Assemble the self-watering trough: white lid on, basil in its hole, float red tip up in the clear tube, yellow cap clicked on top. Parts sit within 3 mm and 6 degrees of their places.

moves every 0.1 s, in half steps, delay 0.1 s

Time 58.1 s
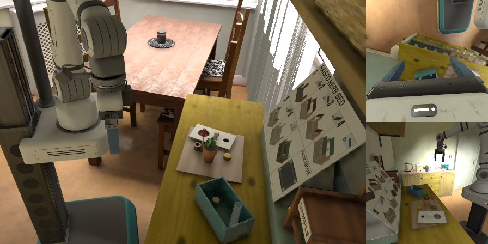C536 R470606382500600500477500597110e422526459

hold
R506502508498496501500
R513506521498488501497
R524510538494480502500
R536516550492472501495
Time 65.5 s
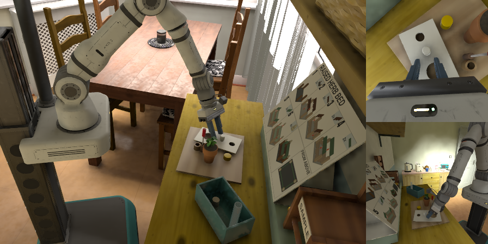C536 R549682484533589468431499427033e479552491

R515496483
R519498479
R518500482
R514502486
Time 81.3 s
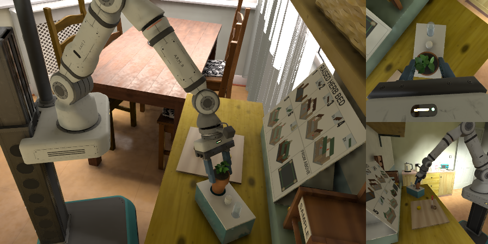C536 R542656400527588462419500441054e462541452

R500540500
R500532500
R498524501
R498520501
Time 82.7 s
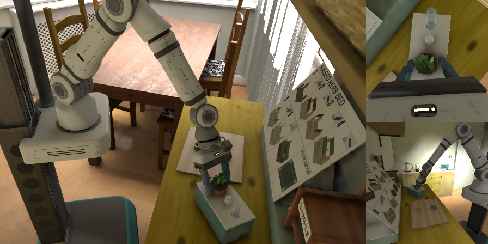C536 R541667400527588462419500441064e468546449

R500464500
R500444504
R498434512
R495432530
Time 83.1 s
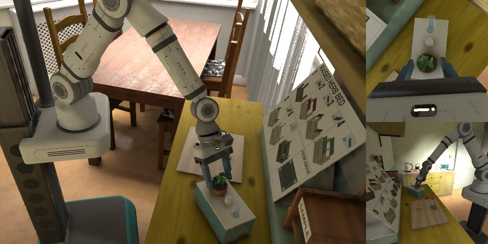C536 R542660400527588462419500441064e465543451

R490440554501500502496
R487454579503496501500
R485466595503490501486
R483478605503488503500
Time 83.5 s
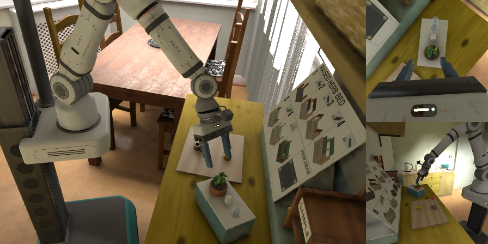C536 R540647411528589463420500440063e456536459

R482488609503486503486
R484496608503486503500
R484500608503488503489
R482504609503488503500
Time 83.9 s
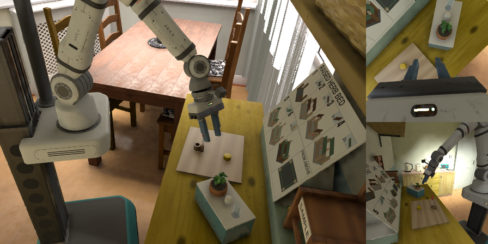C536 R536644435530590467426500432040e448531468

R484510608503486503500
R488516596503488503500
R491524577503492503500
R497528549
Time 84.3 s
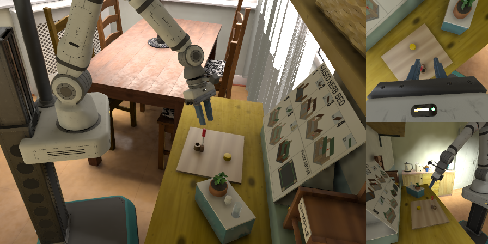C536 R532645457531591471433499426031e445530475

R499526524503498501500
R499516509
R501506502
hold
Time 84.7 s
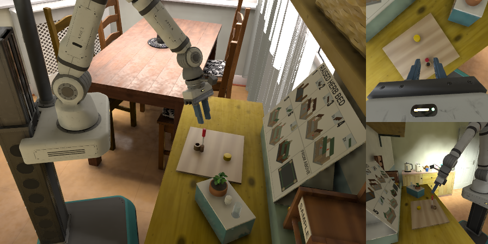C536 R532650465530592473434500425031e448531477

hold
R501514497
R505528496500500500496
R507534495
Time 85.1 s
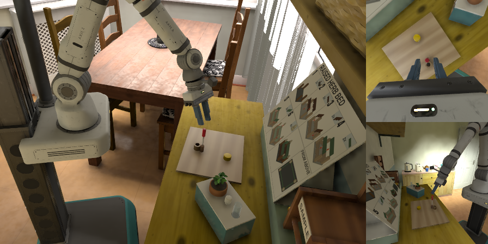C536 R532653464530592474434500425031e449531477

R507534495500500500493
R503528497
R502520499
R502510499
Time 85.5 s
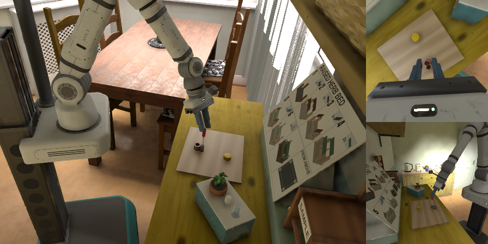C536 R533659464530592473434500425024e455534477

hold
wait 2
R500500500500500500495
hold
R500500500500500500495
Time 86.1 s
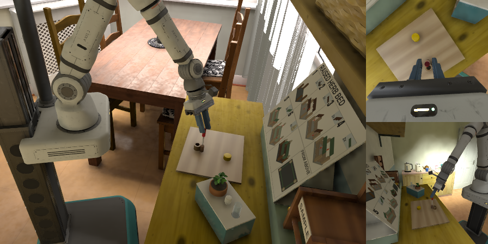C536 R534660463530592473434500425023e456535477

R500498500500500500495
hold
R500500500499500498496
hold
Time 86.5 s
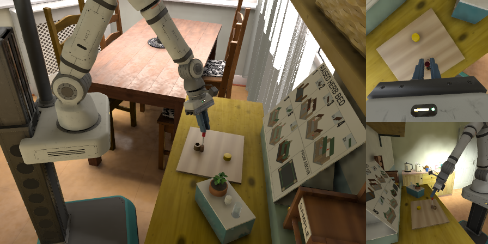C536 R534660463530592473434500425014e456535477

R498500501500500500496
hold
hold
R500486500
R500472500
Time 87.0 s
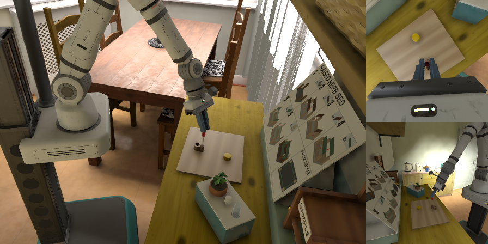C536 R533660463531591473434500425012e456534477

R499464498
R499460498
R500448500
R501434497500502500500
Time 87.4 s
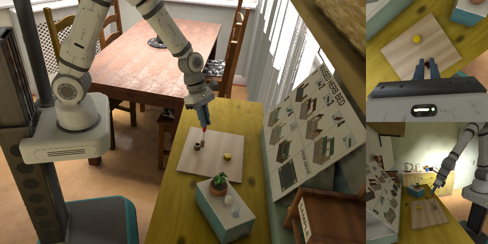C536 R534653463531591473434500425012e451532476

R503420486500504500500
R505410470500506500500
R511414448500506500500
R516426428500506500500
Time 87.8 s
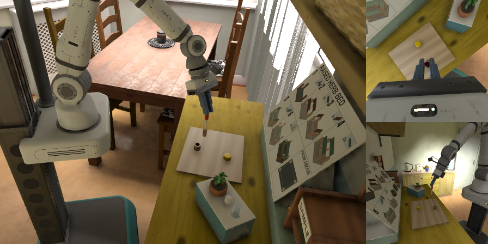C536 R534636460530591473432500426012e440528475

R520444412500506500500
R520460403500506500500
R521474398498506501500
R524482397498506501500
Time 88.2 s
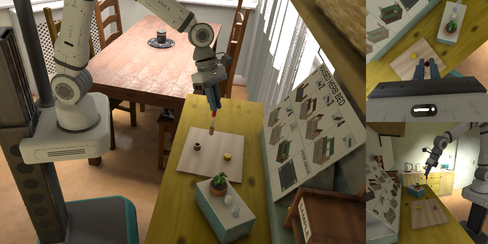C536 R538623442529592472429501429012e438528471

R524486395500506500500
R524488395499506498500
R524488395497506499500
R524488395498506501500
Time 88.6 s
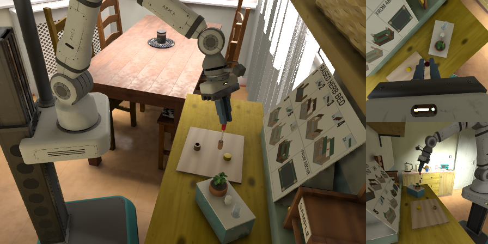C536 R543620419527592471426501432012e445531464

R524492395500506500500
R522496396499506498500
R521504398497506499500
R522516402497506499500
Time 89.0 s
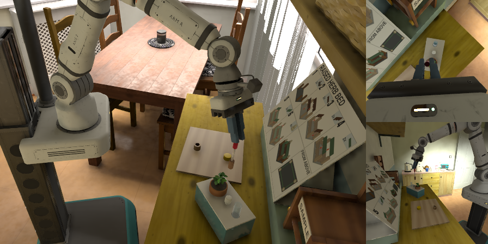C536 R549618396526592470423500436012e454536454

R518532419
R513544443500504500500
R505540470
R502532488
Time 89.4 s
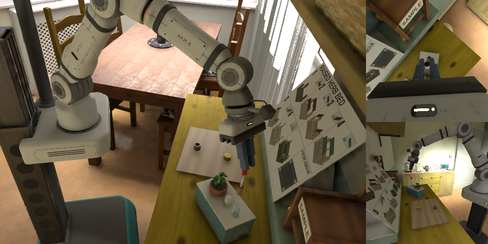C536 R552625379525592468421500438012e462543444

R499518498
hold
hold
hold
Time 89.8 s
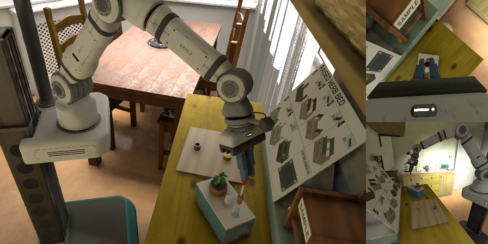C536 R553629377525591468421500439012e463545443

hold
R500504500
R500510500
R500514500
R500512500
R500512500
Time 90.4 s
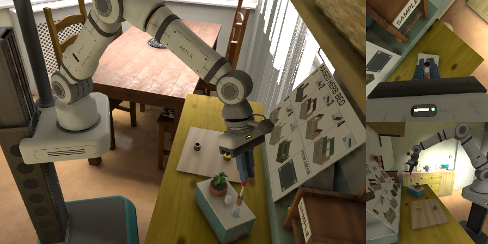C536 R553631377525591468421500439012e464545442

R500514500
R500524500
R500536500
R500546500
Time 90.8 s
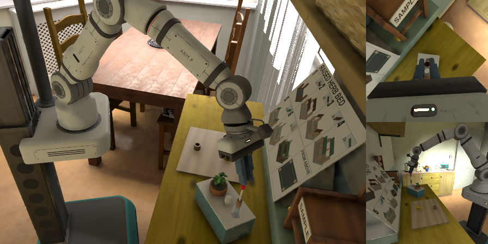C536 R553635377525591468421500439012e465546442

R500552500
R500554500
R500554500
R500550500
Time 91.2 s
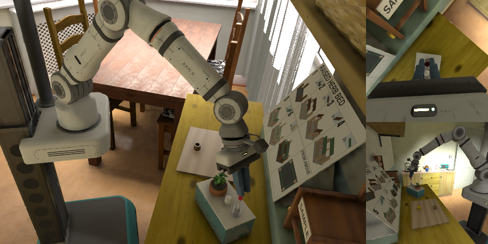C536 R553646377525591468421500439012e468549440

R500542500
R500532500
R498522501
R498512501
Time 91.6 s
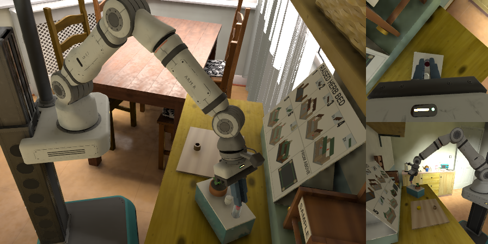C536 R553655377525591468421500439012e471552438

hold
hold
R500498500500500500513
hold
